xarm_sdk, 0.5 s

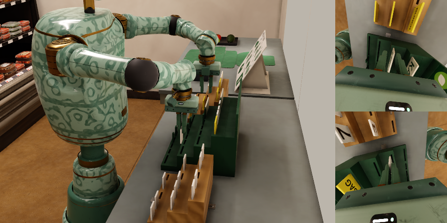R 391 -103 163, -1 -1 -100, -100 0 1, 4. L 437 246 188, 0 1 -100, 100 0 0, 24. Base. Camera 610 -1361 778, -19 90 -39, 98 20 -1
right.set_servo_cartesian([391.1, -103.4, 162.8, 179.6, -0.6, -89.9])
right.set_gripper_position(30)
left.set_servo_cartesian([436.7, 245.9, 188.4, 179.8, -0.4, 89.8])
left.set_gripper_position(185)
base.move(0.0, 0.0, 0.0)

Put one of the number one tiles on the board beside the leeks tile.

right.set_servo_cartesian([427.0, 5.7, 215.0, 179.9, -0.4, -89.9])
right.set_gripper_position(0)
left.set_servo_cartesian([423.7, 308.3, 168.2, 179.9, -0.5, 89.8])
